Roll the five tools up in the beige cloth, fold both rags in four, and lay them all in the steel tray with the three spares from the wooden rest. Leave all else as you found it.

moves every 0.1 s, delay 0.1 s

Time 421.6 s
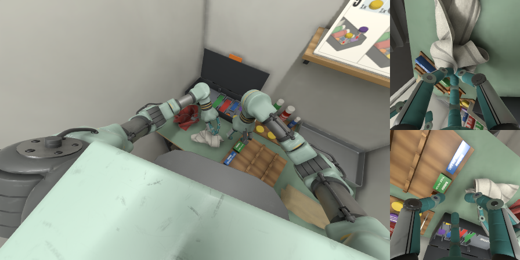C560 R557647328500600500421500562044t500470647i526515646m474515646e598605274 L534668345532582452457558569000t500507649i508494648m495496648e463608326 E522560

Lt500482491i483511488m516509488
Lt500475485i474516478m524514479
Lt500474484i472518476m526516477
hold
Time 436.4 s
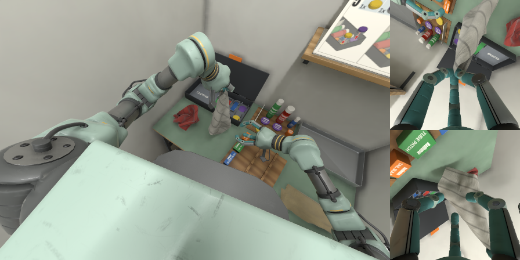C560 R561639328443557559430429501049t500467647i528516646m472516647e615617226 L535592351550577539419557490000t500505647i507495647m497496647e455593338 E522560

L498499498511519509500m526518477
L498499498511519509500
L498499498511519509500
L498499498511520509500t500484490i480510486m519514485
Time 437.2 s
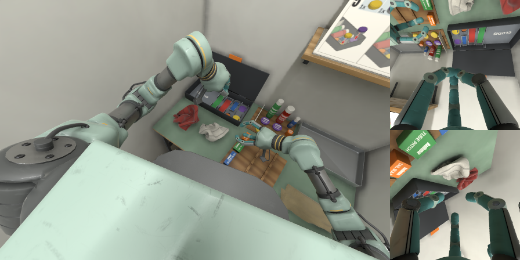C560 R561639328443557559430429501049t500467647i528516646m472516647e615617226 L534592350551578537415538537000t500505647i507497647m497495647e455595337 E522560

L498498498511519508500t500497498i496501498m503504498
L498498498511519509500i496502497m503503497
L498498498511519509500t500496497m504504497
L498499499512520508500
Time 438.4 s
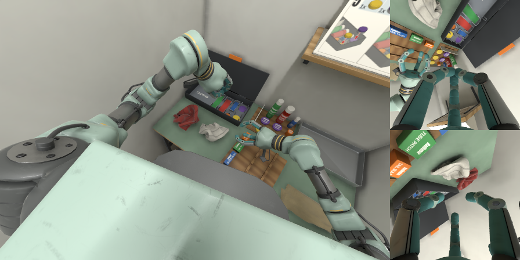C560 R561639328443557559430429501049t500467647i528516646m472516647e615617226 L533592350552579534454492589000t500507647i508497647m495495647e454596336 E522560

L497499499512519508500
L498499498511518507500t500496498
L498498499508513505500
hold
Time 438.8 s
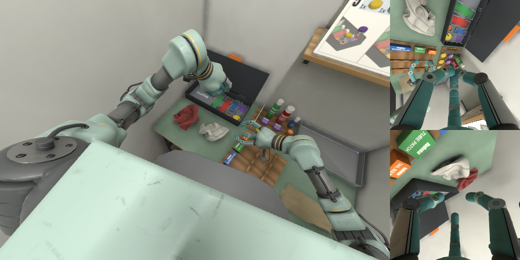C560 R561639328443557559430429501049t500467647i528516646m472516647e615617226 L532593350552579533476477594000t500507647i508497647m495495647e453596336 E522560

L499498499502503501500
hold
hold
hold
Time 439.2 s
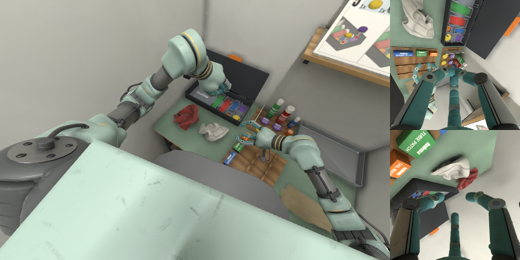C560 R561639328443557559430429501049t500467647i528516646m472516647e615617226 L532592350553579532483473595000t500507647i508497647m495495647e453596336 E522560

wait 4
L498510500495498501500t500499498i497501498m502502498
L496520502491497503500t500510500i506496500m492496500
L494529504487495504500t500518499i516490500m481489500
L493531504486495504500t500524500i519488500m478487500e497512491
L493532504485495504500t500517500m483491500e498513491
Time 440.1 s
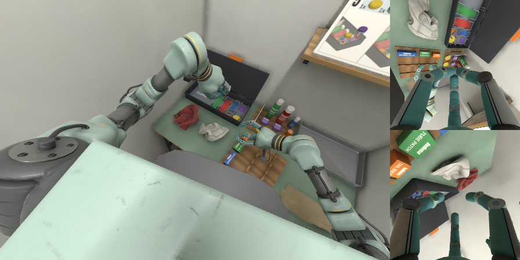C560 R561639328443557559430429501049t500467647i528516646m472516647e615617226 L531599351549583526480482596021t500519646i516492646m486490646e451599334 E522560

L493533504485495505500i508495500m491496500e499513491
L494532505485494505500t500502500
L494533505485494505500
L494532505486494504500
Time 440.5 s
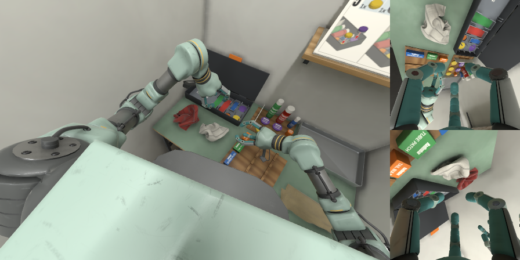C560 R561639328443557559430429501049t500467647i528516646m472516647e615617226 L529610352543589514475497597047t500532646i527485646m473484646e450602332 E522560

L493533504486495504500t500499500
L493532504486495504500m500501500e503510492
L493532505485495504500i499500500e505509493
L494533505485495504500e506509493
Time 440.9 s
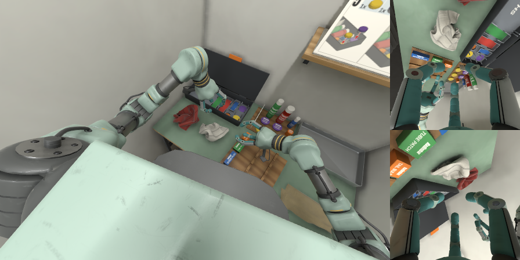C560 R561639328443557559430429501049t500467647i528516646m472516647e615617226 L527620353539592503470510595047t500531646i527485646m473484646e450604330 E522560

R499499499 L494533505486495504500e506507494
L494533504486494505500e507506495
L493532504486494505500e509505496
L493533504485494505500
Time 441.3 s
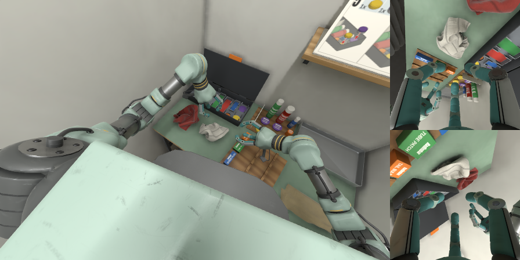C560 R561639328443557559430429501049t500467647i528516646m472516647e615617226 L525632355534593489463524590046t500531646i526485646m473484646e451607328 E522560

L493533505485495504500
L494533505486495504500
L494531505487495504500
L495522503491496503500
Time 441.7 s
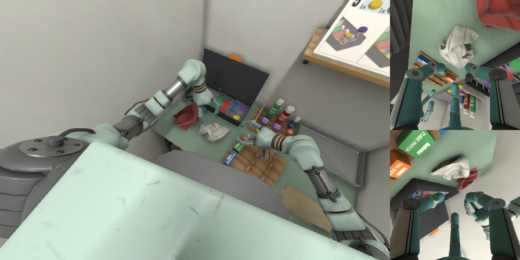C560 R561639328443557559430429501049t500467647i528516646m472516647e615617226 L523643356530592475456537582046t500531646i526485646m473484646e454608327 E522560

hold
hold
hold
L499499499500500500500
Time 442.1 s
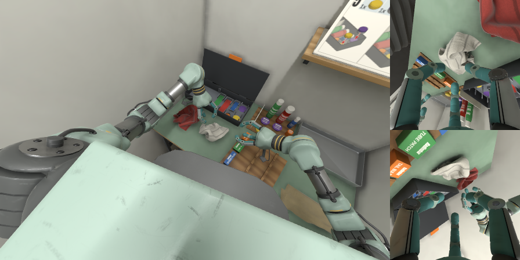C560 R561639327443557559430429501049t500467647i528516646m472516647e615617226 L522649357529591469453542578046t500531646i526485646m473484646e456608326 E522560

hold
hold
L498501502502505498500t500499500i498501500m502501500
L497505504504510496500t500492497i489506496m511506496
L496508506505514495500t500498499i497501499m502502499
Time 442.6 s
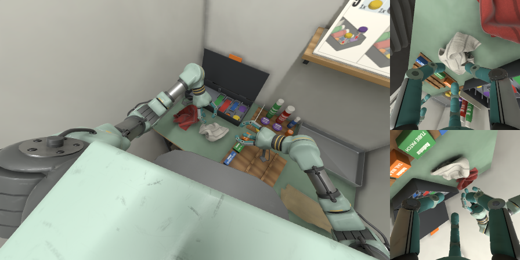C560 R561639328443557559430429501049t500467647i528516646m472516647e615617226 L522649357529590469454542578045t500531646i526485646m473484646e456609326 E522560

L496508506506516494500t500491497i489506496m511507496
L496508507506516494500t500502502i504497502m497498502e510505496
L496508507507516494500t500498500i496502499m504502499e510505495
L496509506506516494500t500504502i506496503m494496503
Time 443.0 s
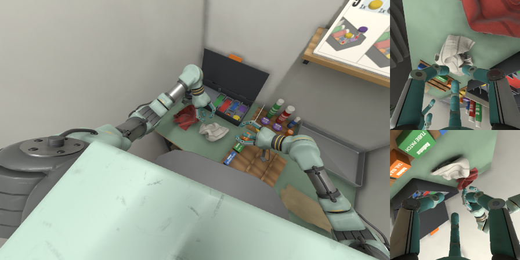C560 R561639328443557559430429501049t500467647i528516646m472516647e615617226 L521652360529590469473539588031t500525645i519489644m481489645e458610325 E522560

L496509506506516494500
L496509506506516494500
L496509507506516494500
L495509507507515494500
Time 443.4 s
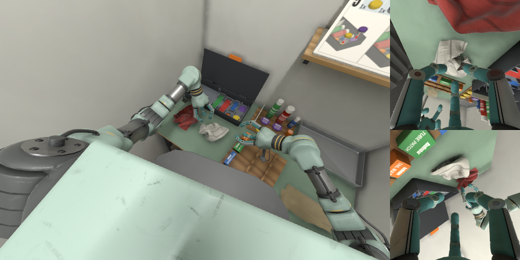C560 R561639328443557559430429501049t500467647i528516646m472516647e615617226 L520655362530590470489535593038t500527646i523486647m476486647e460611324 E522560

L495508507506515494500i501500500
L497505504505511496500
L498502502
hold
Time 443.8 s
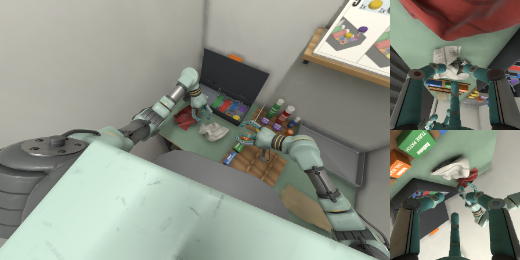C560 R561639328443557559430429501049t500467647i528516646m472516647e615617226 L519659365531590470507529596040t500527646i524486647m476486647e461611324 E522560

hold
hold
hold
L501503495506505501500t500498500i497502499m503502499
L503507492512511502500t500491497i488507495m512507495
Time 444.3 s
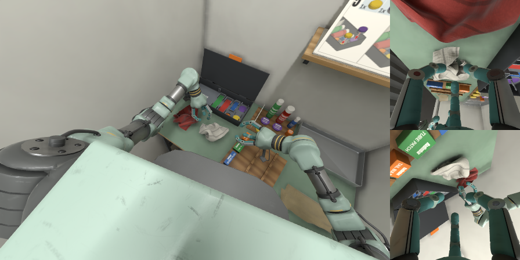C560 R561639328443557559430429501049t500467647i528516646m472516647e615617226 L519659365530591472510526596039t500527646i524486647m476486647e461612323 E522560

L505511488516516503500t500497499i495503498m505503498
L506512487518518503500t500490496i487507494m513508494
L506513487518519503500t500503502i505497503m495497503
L505513488518518503500
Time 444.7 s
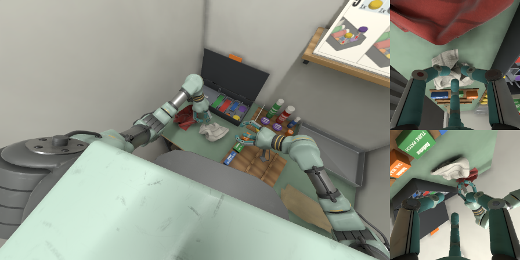C560 R561639327443557559430429501049t500467647i528516646m472516647e615617226 L520663362524596483525511596019t500520644i514492643m486492643e461615319 E522560

L503513491513513502500e503512485
L501514495
L500514497
L499514498
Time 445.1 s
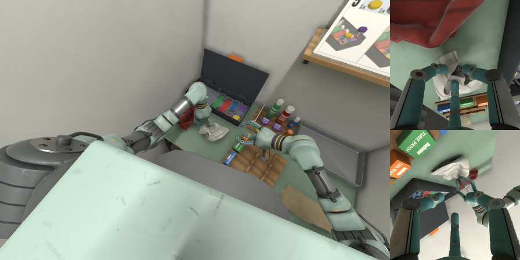C560 R561639328443557559430429501049t500467647i528516646m472516647e615617226 L521668360520598493538499592034t500524647i521488647m479488647e460620314 E522560

L499514498
L499514498t500496500i496502500m504502500
L499510499t500495500i496503500m505503500
L500506499t500495500i495503500
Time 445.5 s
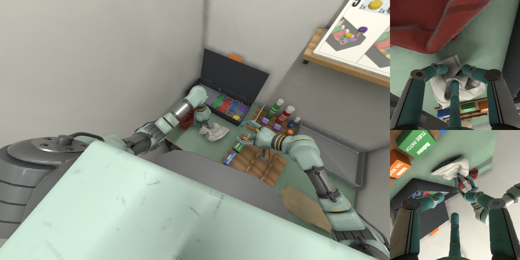C560 R561639328443557559430429501049t500467647i528516646m472516647e615617226 L521673360520598493539499592031t500523647i520488647m480488647e461621313 E522560

L500503499t500495500i495503500m505503500
Lt500495500i495503500m505503500
L499501499t500495500i495503500m505503500
Lt500495500i495503500m505503500
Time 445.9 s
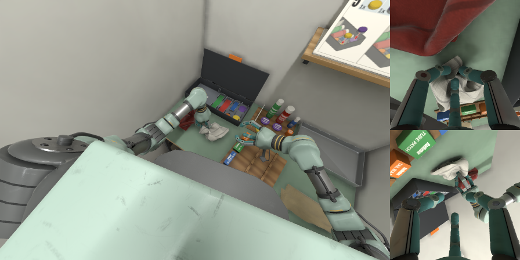C560 R561639328443557559430429501049t500467647i528516646m472516647e615617226 L521675360520598493539498592018t500517647i515492647m485491647e461621312 E522560

Lt500495500i495503500m505503500
Lt500495500i495503500m505503500
Lt500495500i494503499m506503499
L499499499t500495500i494503499m506503499
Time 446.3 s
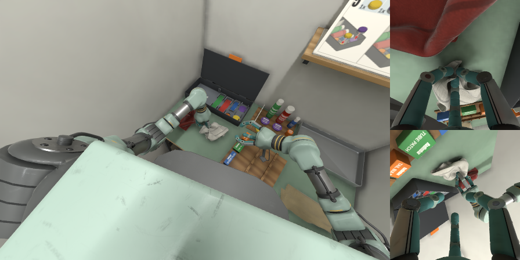C560 R561639328443557559430429501049t500467647i528516646m472516647e615617226 L521675360520598493539499592007t500511647i510494647m490494648e461621312 E522560

Lt500494500i494503499m506504499
Lt500494500i493504499m507504499
Lt500493497i491505495m509506495
Lt500481489i476513484m524514484
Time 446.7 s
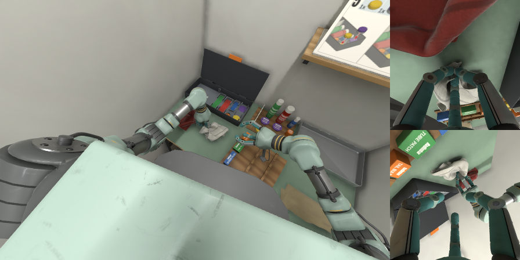C560 R561639328443557559430429501049t500467647i528516646m472516647e615617226 L521675360520598493539498592005t500509649i510495649m491494650e461621312 E522560

Lt500471481i465520470m535521470
L499498499t500469478i462521466m538523465
L499493499
L499488499
L499484499t500470479
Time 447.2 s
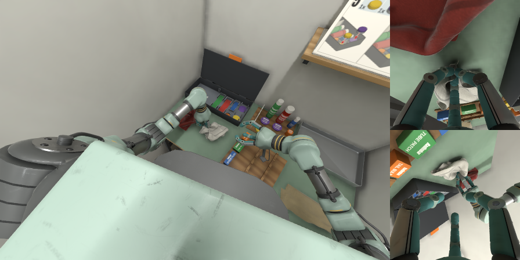C560 R561639328443557559430429501049t500467647i528516646m472516647e615617226 L521674360520598493539499592002t500507648i509495648m492494649e461621312 E522560

L500482499
L500481498
L500481498
L500486498
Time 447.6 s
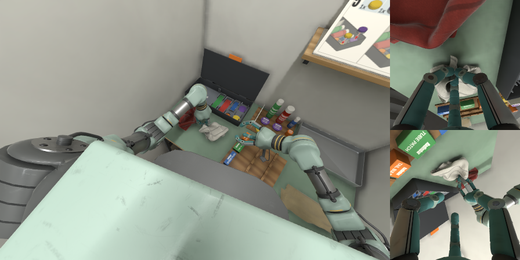C560 R561639328443557559430429501049t500467647i528516646m472516647e615617226 L522668359520598493539498592002t500507648i509495648m492494649e460620314 E522560

hold
hold
hold
hold
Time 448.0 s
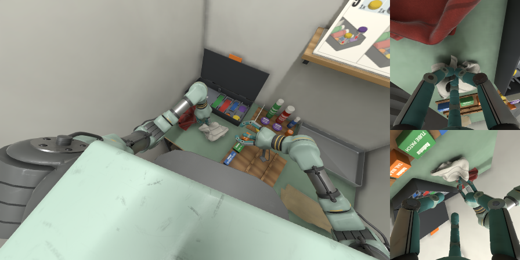C560 R561639328443557559430429501049t500467647i528516646m472516647e615617226 L522666359520598493539498592002t500507648i509495648m492494649e460620314 E522560

hold
L500487498501499498500e501501499
L502477496503499496500
L504468495504498494500
L504466495504498494500
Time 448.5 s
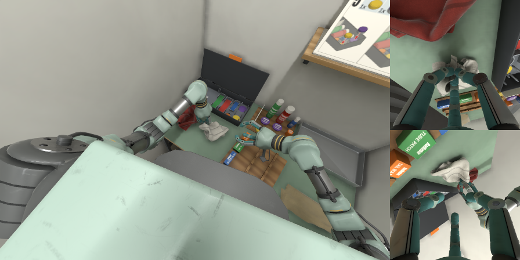C560 R561639328443557559430429501049t500467647i528516646m472516647e615617226 L523661358524597496537495593002t500507648i509495648m492494649e459620313 E522560

L504465495504498494500
L504465495504498493500
L504465495504499493500e495497504
L504465495504499493500e496497504
